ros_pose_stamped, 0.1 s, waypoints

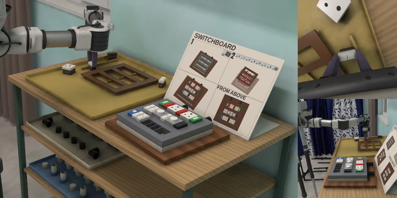R 798 162 42, -1 0 -100, 32 95 0, 43. Base. Camera -545 -1455 818, 66 62 -41, 70 -71 5
pose: {position: {x: 0.7983, y: 0.1617, z: 0.0419}, orientation: {x: -0.160, y: -0.987, z: -0.002, w: 0.004}}
gripper: {position: 0.0432}
base: {forward: 0.0000, left: 0.0000, turn_left: 0.000}

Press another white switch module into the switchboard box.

pose: {position: {x: 0.7983, y: 0.1617, z: 0.0532}, orientation: {x: -0.160, y: -0.987, z: -0.003, w: 0.004}}
gripper: {position: 0.0332}
base: {forward: -0.0003, left: -0.0002, turn_left: 0.000}
